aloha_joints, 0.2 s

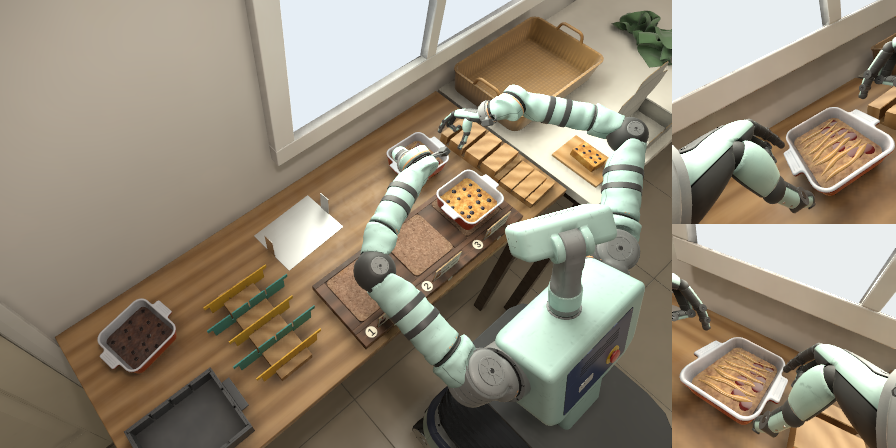R joints 123 86 -92 96 -90 54 -147, 655 -238 105, 1 45 -89, 100 -2 0, 45, tips 13 0 105, 12 78 105, 5 37 62. L joints 123 38 -76 79 97 -76 101, 659 -73 104, -2 -37 -93, -100 2 1, 44, tips 13 -1 105, 13 -78 105, 5 -36 62. Torso joints 88. Base. Camera 97 646 1217, 41 -34 -85, -64 -77 0
[2.143, 0.666, -1.322, 1.376, 1.701, -1.325, 1.767, 0.55, 0.013, -0.001, 0.105, 0.013, -0.078, 0.105, 0.005, -0.036, 0.062, 2.151, 1.496, -1.608, 1.673, -1.571, 0.941, -2.565, 0.56, 0.013, 0.000, 0.105, 0.012, 0.078, 0.105, 0.005, 0.037, 0.062, 0.088, 0.000, 0.000, 0.000]

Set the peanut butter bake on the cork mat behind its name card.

[2.080, 0.626, -1.285, 1.252, 1.654, -1.222, 1.657, 0.55, 0.013, -0.001, 0.105, 0.013, -0.078, 0.105, 0.005, -0.036, 0.061, 2.104, 1.412, -1.597, 1.540, -1.539, 0.913, -2.625, 0.56, 0.012, 0.000, 0.105, 0.012, 0.079, 0.105, 0.005, 0.037, 0.061, 0.088, 0.000, 0.000, 0.000]
